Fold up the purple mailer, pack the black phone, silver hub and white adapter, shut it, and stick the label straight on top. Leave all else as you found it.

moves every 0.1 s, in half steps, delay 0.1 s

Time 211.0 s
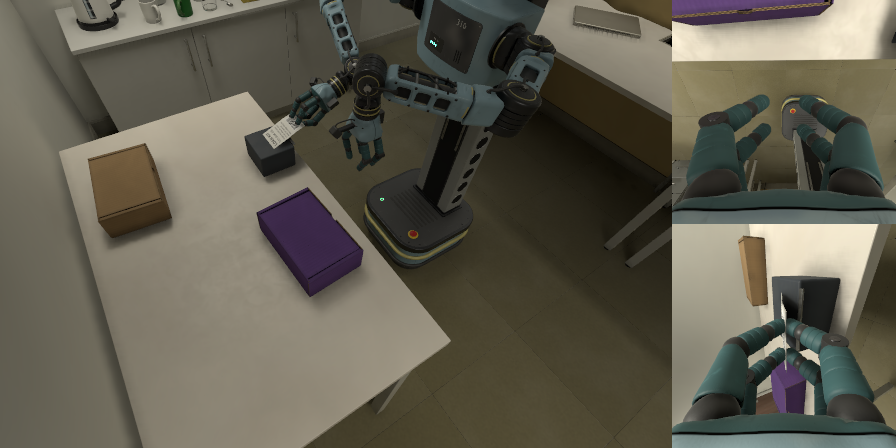C553 R479674482423542452536591522000t519496631i519506631m481507630r481496631e502612570 L523659424500600500448500585030t518523631i519477631m481477631r481523631e598617419

R534402522
R525434516
hold
hold
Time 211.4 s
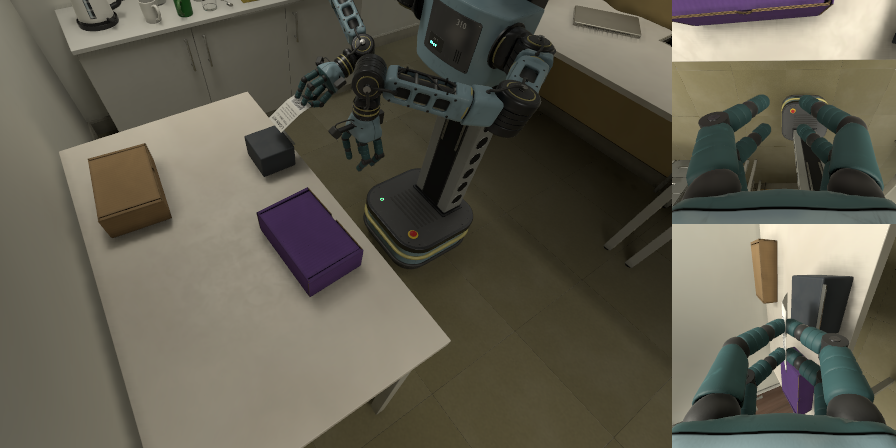C553 R484660485423542452536591522000t519496631i519506631m481507630r481496631e504604576 L523659424500600500448500585030t518523631i519477631m481477631r481523631e598617420

R501496502
hold
R509498498
R535502476499500498500e506496458
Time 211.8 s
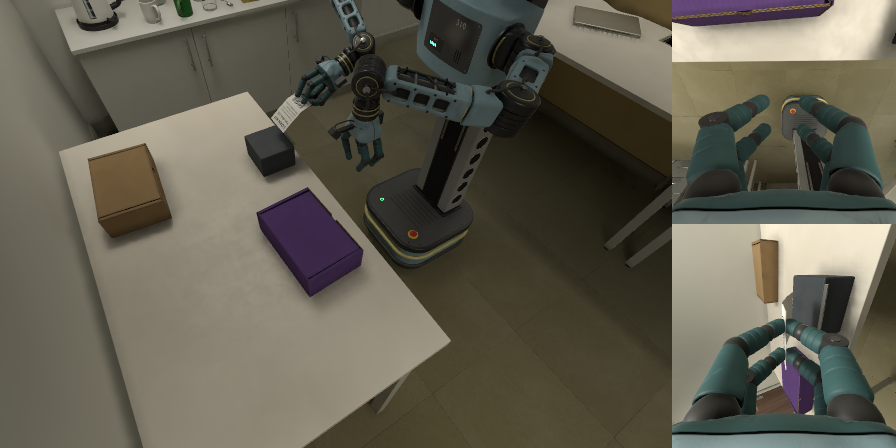C553 R484659485423542452536591523000t519496631i519506631m481507630r481496631e504603576 L522659424500600500448500585030t518523631i519477631m481477631r481523631e598617420

R565506451500500497500
R592508430502500496500
R605510420
R610510420502502496500
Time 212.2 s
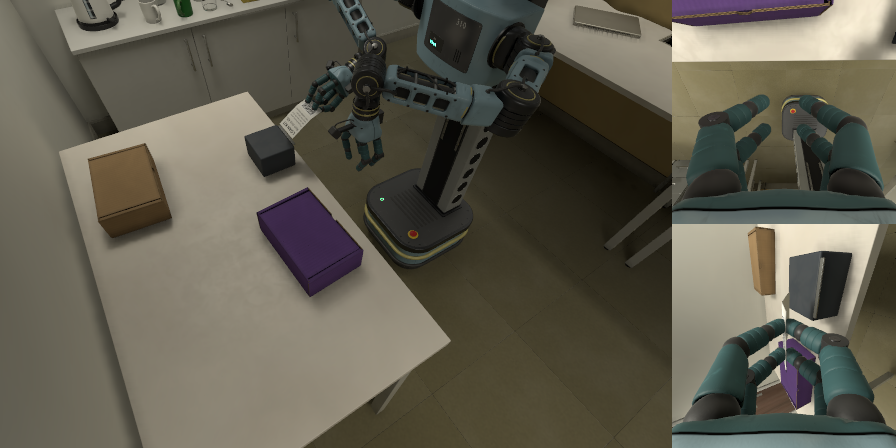C553 R496660475423544453537590523000t519496631i519506631m481507630r481496631e506603562 L522659424500600500448500585030t518523631i519477631m481477631r481523631e598617420

R603508424
R577506446500500497500
hold
hold
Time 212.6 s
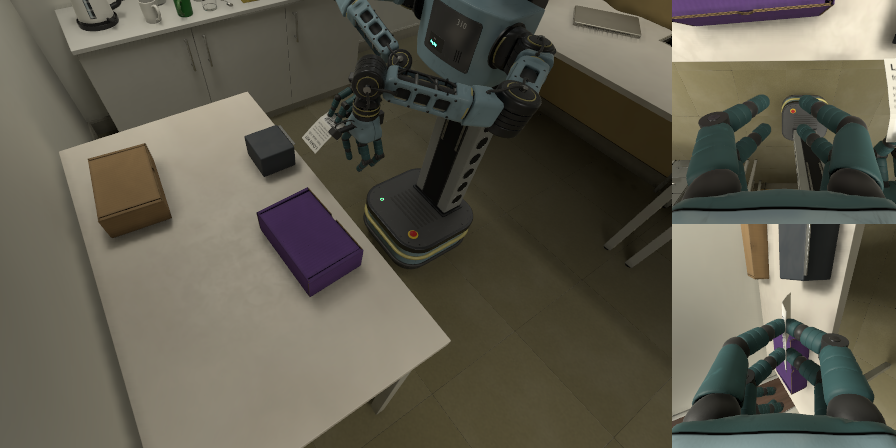C553 R509662465424545454539589523000t519496631i519506631m481507630r481496631e511606548 L523659424500600500448500585030t518523631i519477631m481477631r481523631e598617419

hold
R501498502
hold
B502502500
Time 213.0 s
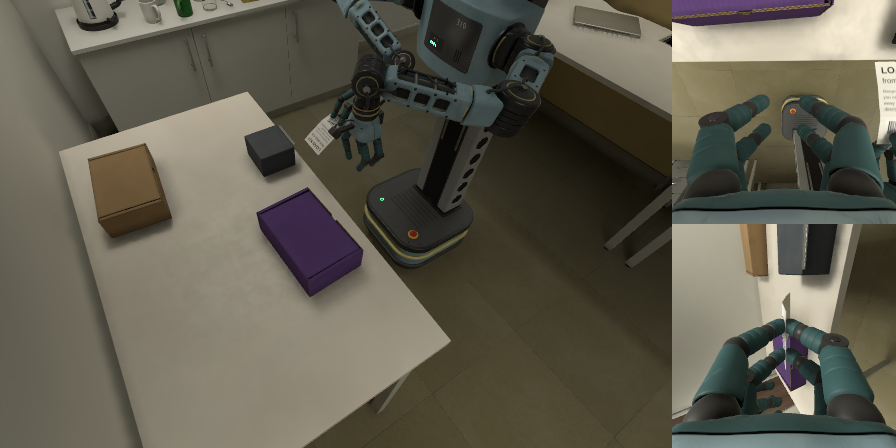C553 R510662465424545454539589523000t519496631i519506631m481507630r481496631e512606548 L522659424500600500448500585030t518523631i519477631m481477631r481523631e598617420

B509507502
B518515504
B527524506
B535531508
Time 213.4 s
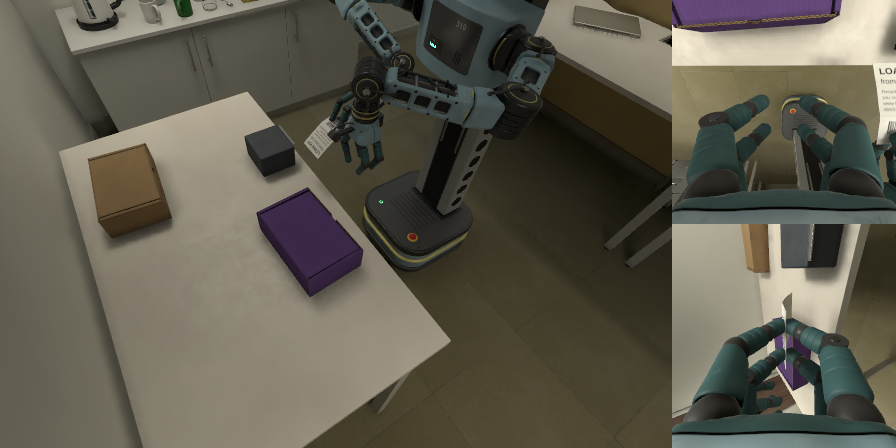C553 R508661459424545453538589523000t519496631i519506631m481507630r481496631e510606543 L521659419500600500447500585030t518523631i519477631m481477631r481523631e597617415

B542536509
B547540510
B549543511
B550544512
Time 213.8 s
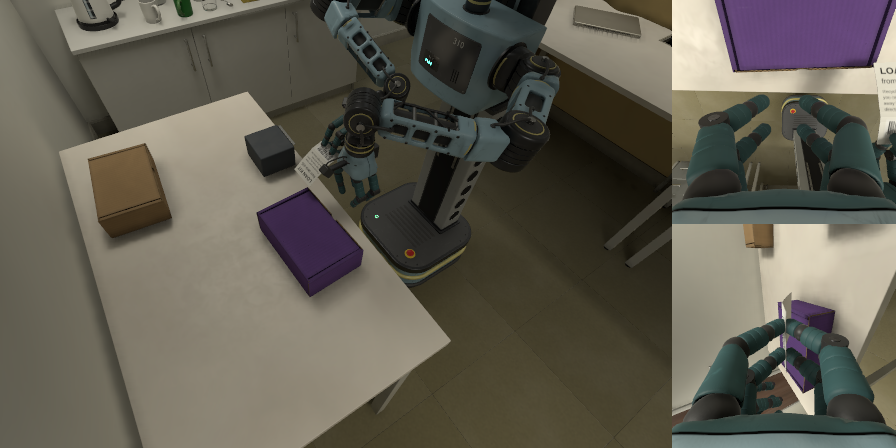C553 R503662428426545451538589525000t519496631i519506631m481507630r481496631e501606511 L517659388500600500445500583030t518523631i519477631m481477631r481523631e593617387

B549542511
B546539510
Rt500514492i500476485m500479487r500521487 B541536509
R500498507500500500500 B535530508
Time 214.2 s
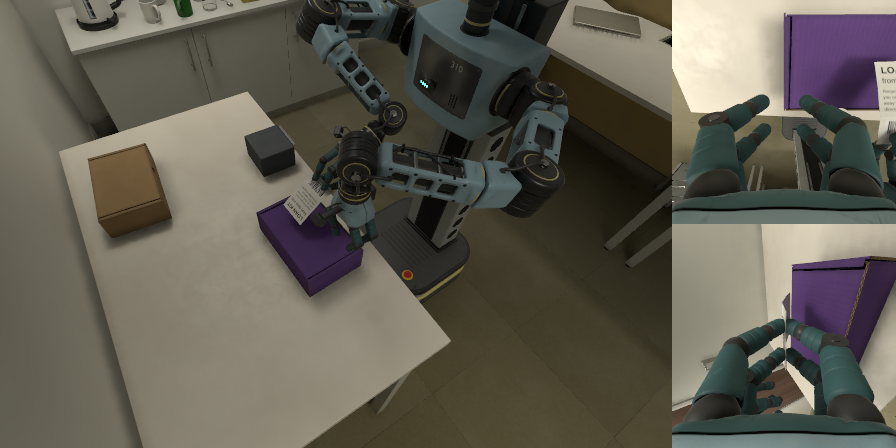C553 R499662403427545449537589526000t519496631i519506631m481507630r481496631e496606489 L514660363500600500443500582030t518523631i519477631m481477631r481523631e590617367

B527523506
B518515504
B509508502
hold
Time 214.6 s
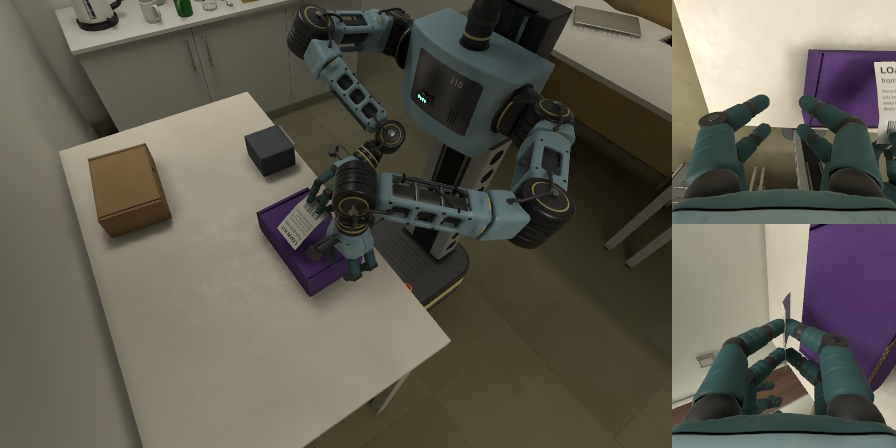C553 R497662388428546448537589527000t519495631i519506631m481507630r481496631e492606471 L513660348500600500441500581030t518523631i519477631m481477631r481523631e589617350

hold
hold
hold
hold
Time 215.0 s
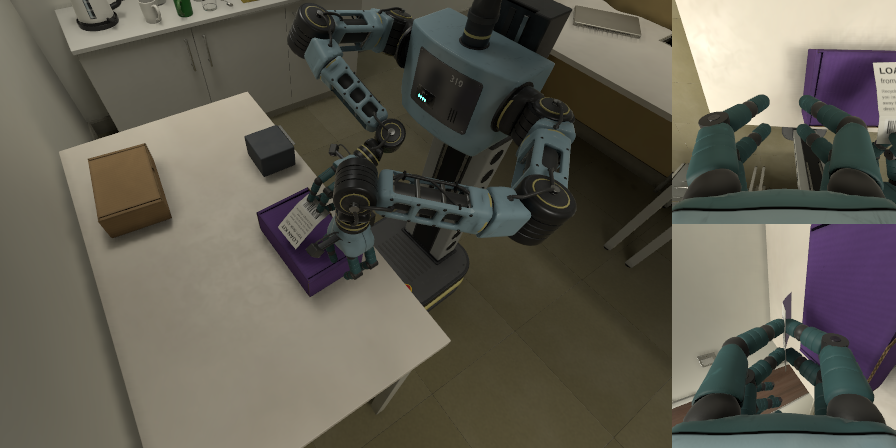C553 R497662389428545447537589527000t519495631i519506631m481507630r481496631e492606471 L513659349500600500441500581030t518523631i519477631m481477631r481523631e589617351

hold
hold
hold
R497520512498504501500 L467504533
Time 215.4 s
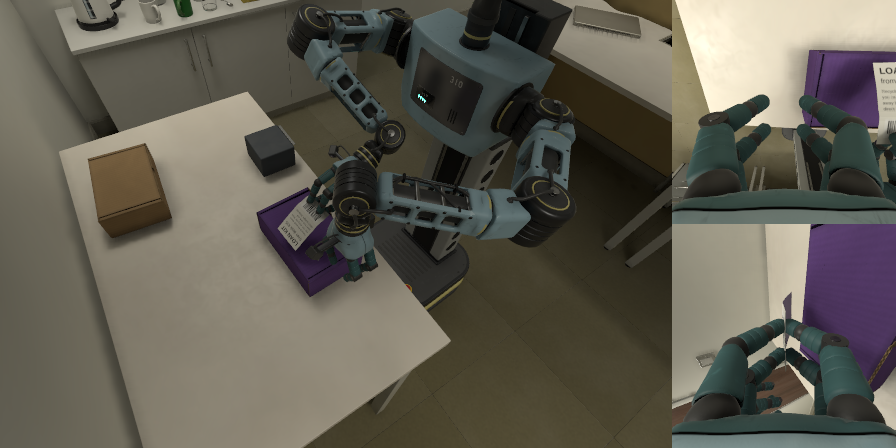C553 R497662388428545447537589527000t519495631i519506631m481507630r481496631e492606471 L513659349500600500441500581030t518523631i519477631m481477631r481523631e589617351

R496542521497506502500 L433512561
R498558524498506501500 L409520589500502500500
R504560522502504496500 L403526601
R510552517506502491500 L409532609498502501500
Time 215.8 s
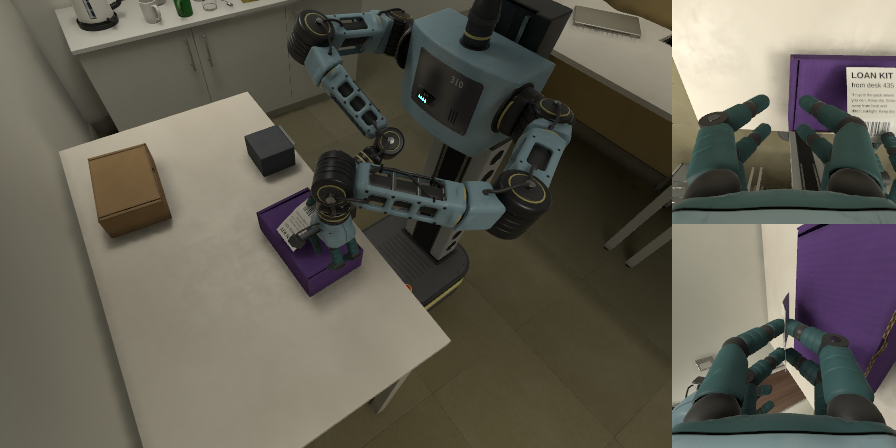C553 R496668391426544449537590525000t519495631i519506631m481507630r481496631e492609470 L503661358501600500442500581030t518523631i519477631m481477631r481523631e580618355

R512544513511502484500 L417538613e414508572
R512536509516500478500 L428544617
R508530507520500470500 L440552613
R504522505522500466500 L465560589
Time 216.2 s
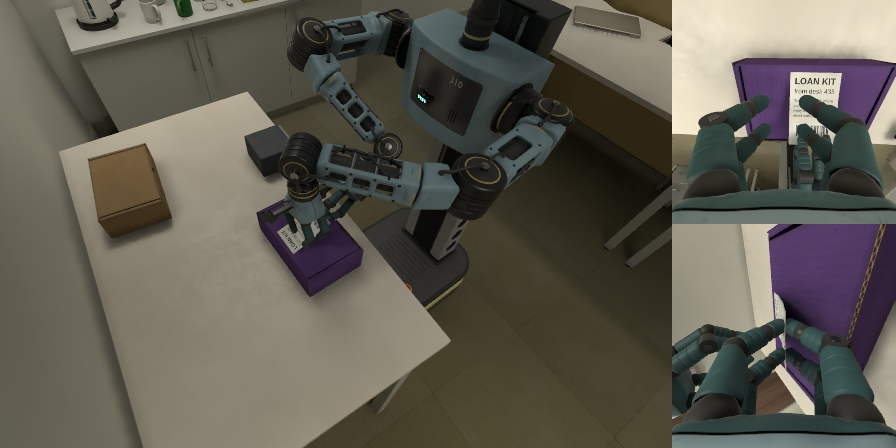C553 R498676393431556454546583531000t519495631i519506631m481507630r481496631e491613470 L489669378501600500442501582030t518523631i519477631m481477631r481523631e564620368

R501516502522500466500 L491568557
R501510502516500475500 L507566530498500504500
R503504500 L511558512
R503500500 L509546506
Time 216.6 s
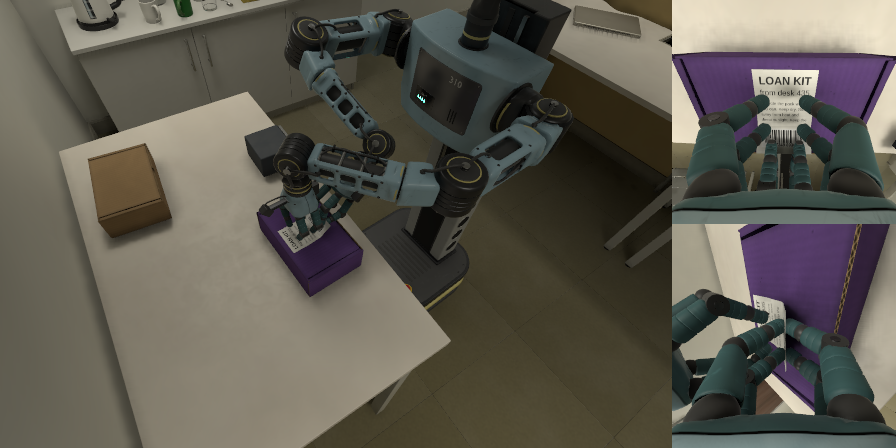C553 R498679393441570460558571539000t519495631i519506631m481507630r481496631e489614473 L487679385499600499442501581030t518523631i519477631m481477631r481523631e563625370

L507534502
L504520502
hold
L503516500500500500500
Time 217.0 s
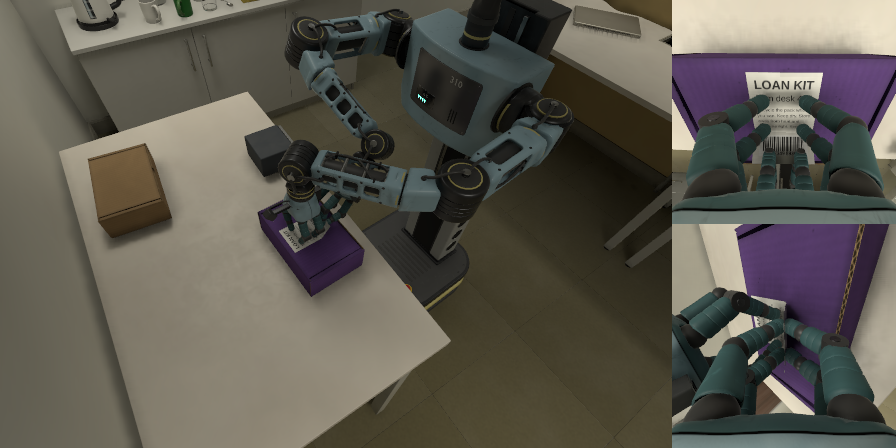C553 R498679393442571460559571539000t519495631i519506631m481507630r481496631e489614473 L488682385498600499442500582030t519523631i519477631m481477631r481523631e563627369

hold
hold
Lr500501501
R500500500500500500500 Lt500501501
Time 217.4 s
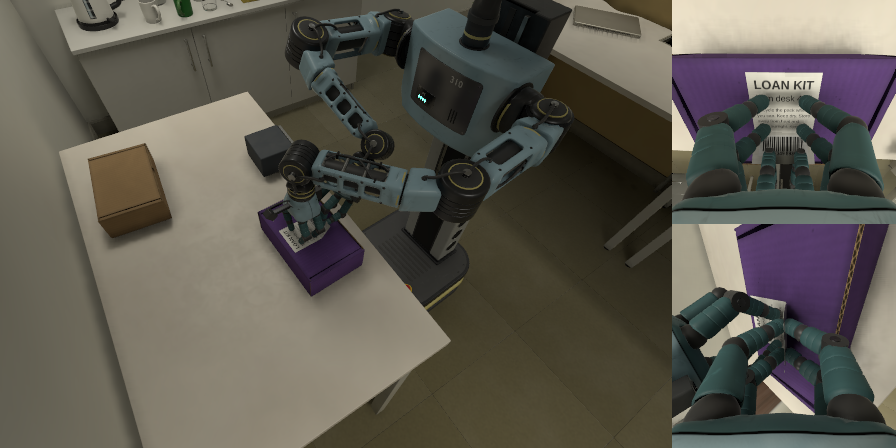C553 R498679393442571460559571539000t519495631i519506631m481507630r481496631e489614473 L488682385498600499442500582030t519523631i519477631m481477631r481523631e563627369

hold
hold
hold
R500500500 Lr500502501
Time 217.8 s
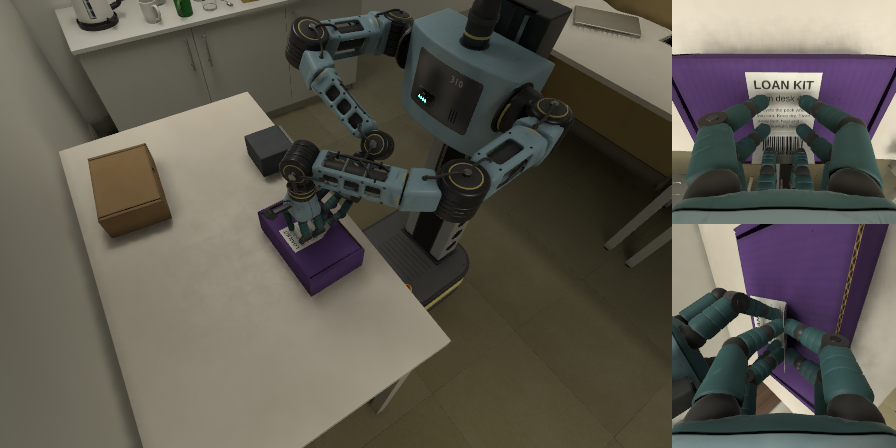C553 R498680393442571460559571539000t519495631i519506631m481506630r481496631e489614473 L488682385497600499442500582030t519523631i519477631m481476631r481522631e564627369

Lt500502501i500500501m500501500
Rt500514492r500521487
Rt500513492i500478485m500480487r500520487
Rt500509495i500485491m500487492r500515491
Rt500501499i500497498m500498498r500503498
Rt500496500i500504500m500504500r500496500 Lt500502501
Rt500494500i500506500m500506500r500494500 Lr500503501
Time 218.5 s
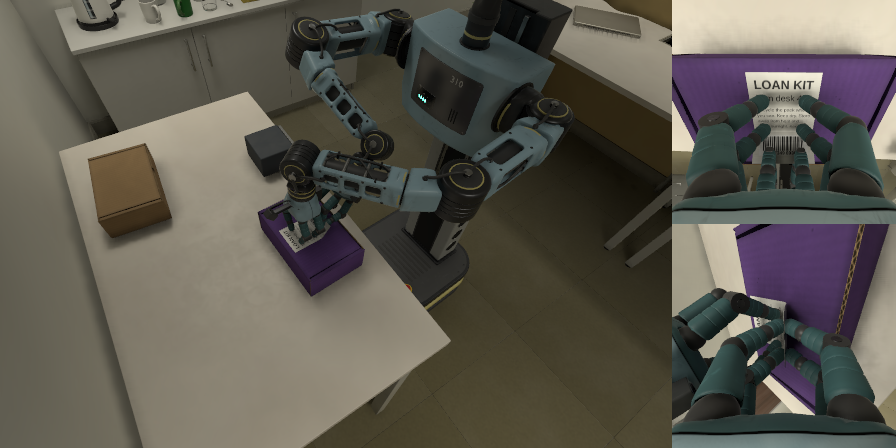C553 R498680393442571460559571539000t519494630i519507630m481508629r481494631e489614473 L488682385497600499442500582029t519523631i519477631m481477631r481523631e564627369

Rt500492500i500508500m500507500r500492500
Rt500491501i500510501m500509501r500491501 Li500499501
Rt500494501i500508501
Rm500504501 Lt500503501
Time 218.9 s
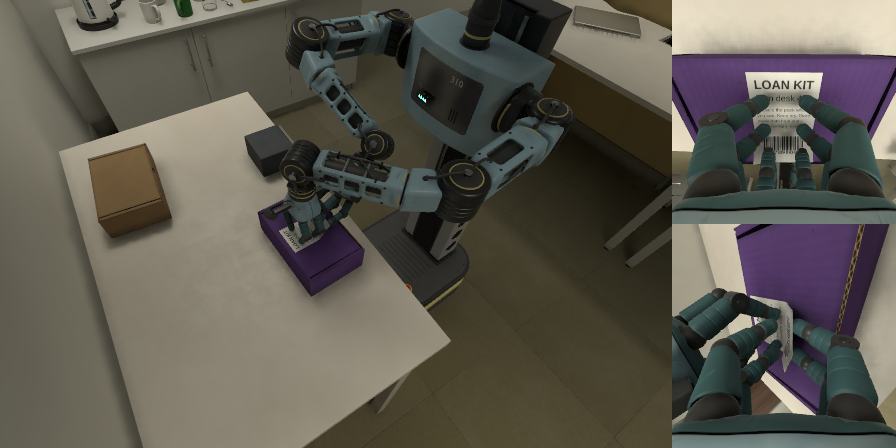C553 R498680393442571460559571539015t519485631i519515631m481516630r481486631e489614473 L488682385497600499442500582029t519523631i519477631m481477631r481523631e564627369

Lm500501501
Rt500501500i500501500
Ri500499500 Lr500503500
hold
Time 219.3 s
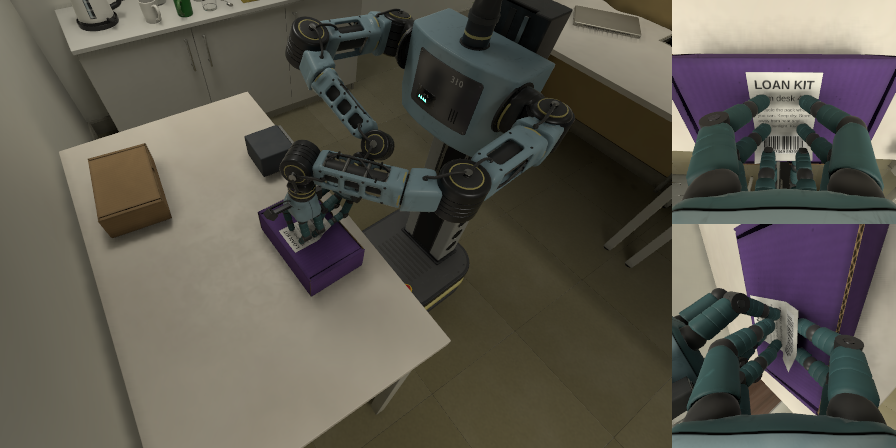C553 R498680393442571460559571539019t519484631i519519631m481519631r481484631e489614473 L488682385497600499442500582029t519523631i519477631m481477631r481523631e564627369

Ri500497500r500501500
Rm500497501 Li500498501
Lr500499500
Ri500498500m500497500 Lr500498500
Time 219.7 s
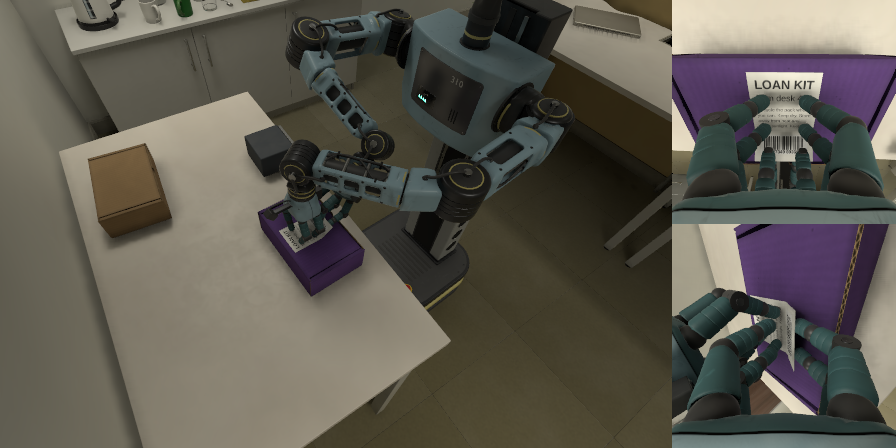C553 R498680393442571460559571539016t519484631i519516631m481517631r481485631e489614473 L488682385498600498442500582029t519523631i519477631m481477631r481525631e563627369

hold
R497502500 Lm500500499
Lr500499500
Lr500499500
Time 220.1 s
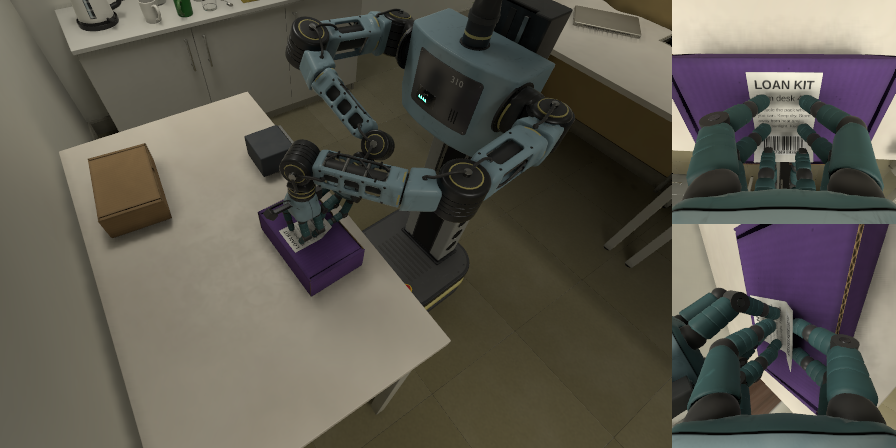C553 R498680393442571460559571539014t519484631i519514631m481516631r481485631e489614473 L488682385497600498442500582029t519523631i519477631m481477631r481524631e563627369

Ri500501500 Lt500503500
R497500500 Li500497501
Lm500499501r500499500
hold
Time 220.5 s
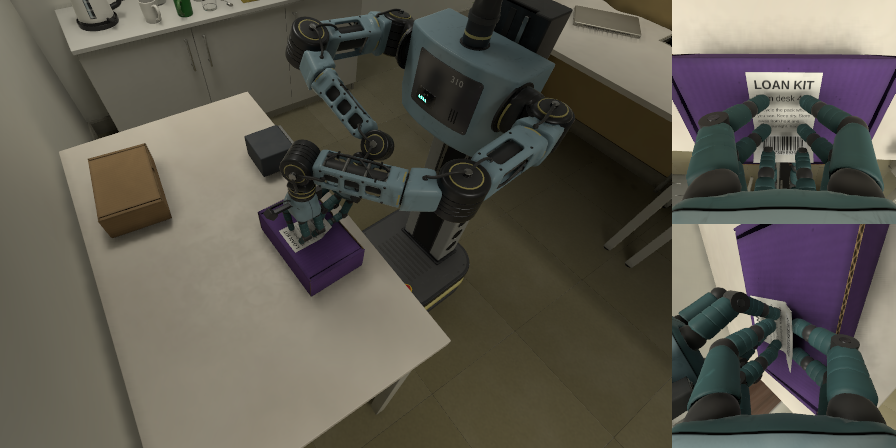C553 R498680393442571460559571539014t519484631i519514631m481516631r481485631e489614473 L488682385497600498442500582031t519524631i519477631m481477631r481523631e563627369

R501494502502498499500i500501500 Lr500499500
R507482502503496498500
R512472506504496495500i500501500
R514466509 Lt500502501
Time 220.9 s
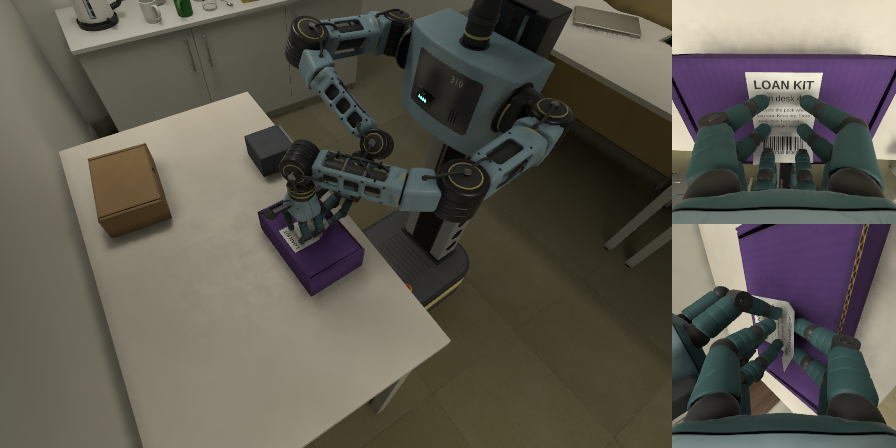C553 R498679393442572460559570541016t519484631i519516632m481517631r481485631e488614473 L488682385498600498442500582031t519524631i519477631m481477631r481523631e563627369

R522464513m500497499
R532462519i500499500m500495498
R545462526498498501500m500492497 Lt501501501
R562462539495498504500m500490496
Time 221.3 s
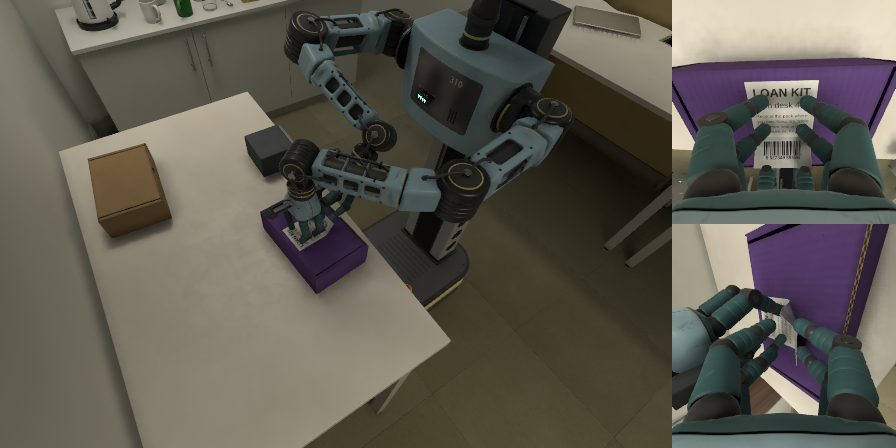C553 R501674395443572461559569541016t519484631i519517632m481523634r481485631e488611474 L488682386498600498442500582031t518524631i519476631m481477631r481522631e564626369

R562468539m500487495
R549476528m500485493 Li500499501r500502501
Rm500492496
Rm500501500 Lt500501501i500500501
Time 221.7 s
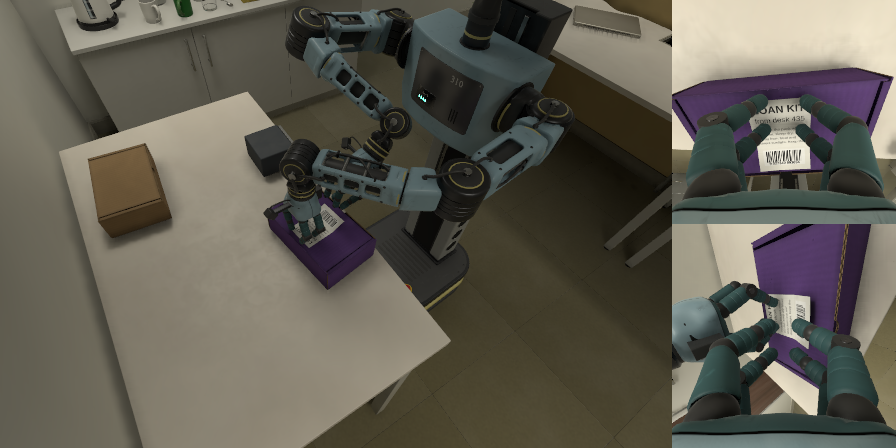C553 R509670400442570459558571540015t519484631i519516631m481512629r481485631e489609474 L488682386498600498442500582032t519524631i519476631m481477631r481522631e563627369

hold
R500500500500500500500
Li500501501
Li500501500
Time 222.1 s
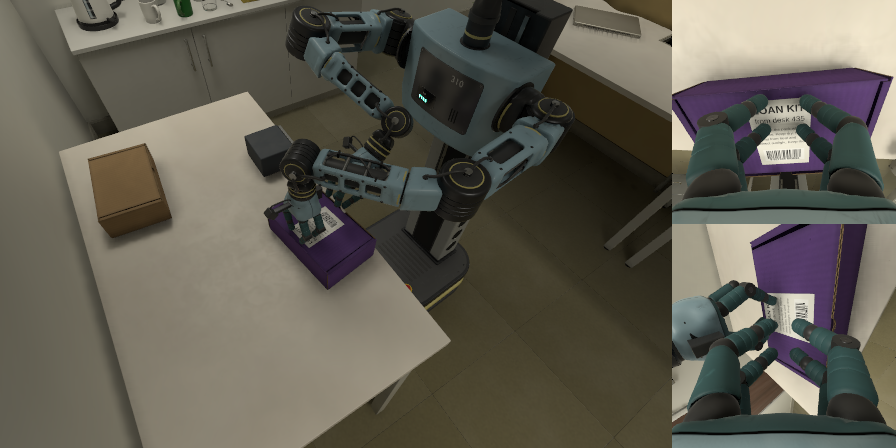C553 R509670400442571459558571540015t519484631i519516631m481514630r481485631e489609474 L488682386498600498442500582032t519524631i519475631m481477631r481523631e563627369

R503500508502498499500 L500512497
R525498536503496498500 L500496497
R548496569505490494500 L504480502i500502500
R556492598508488491500 L522474516500494497500
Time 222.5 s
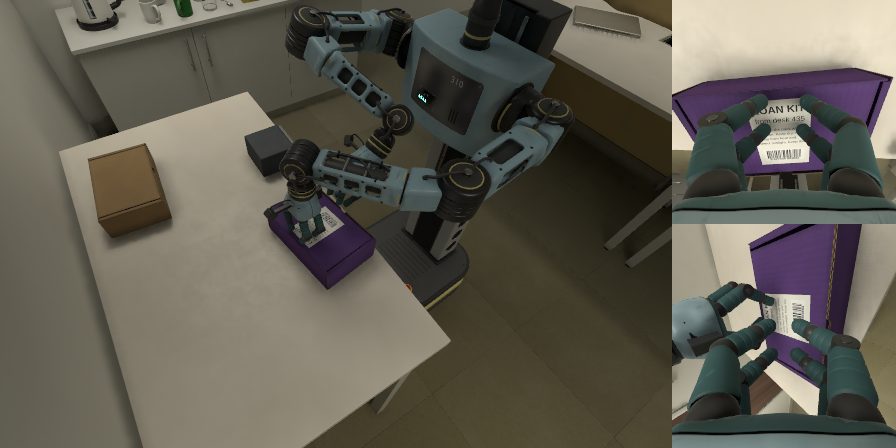C553 R511670403443571459558570542015t519484631i519516631m481515631r481485631e489609475 L488682385498600499442500582032t519524632i519476631m481477631r481523631e563627369

R548488609509486488500 L547476535500490497500t500499500i500501500
R516482604512488486500 L567484552500486497500t500499499
R478480594515492484500 L575494556503484498500
R446478591517496480500e464492645 L559512545
